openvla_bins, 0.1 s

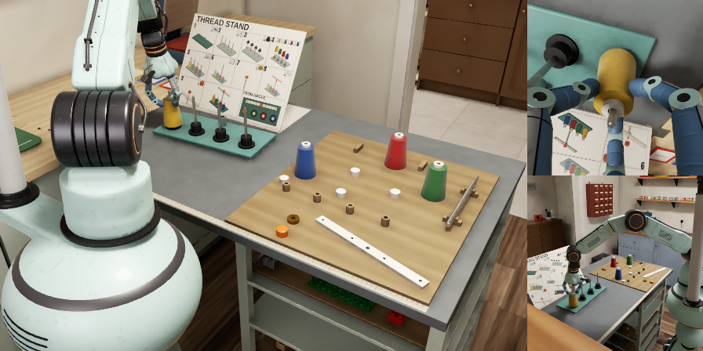R -273 -219 1502, 12 78 62, -70 -38 61, 35, tips 0 -26 146, 21 12 146, -23 14 146. Base. Camera 707, -2 -85 -53

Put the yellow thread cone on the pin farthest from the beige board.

128 129 129 128 128 128 36 128 128 128 128 128 128 128 128 128 128 128 128
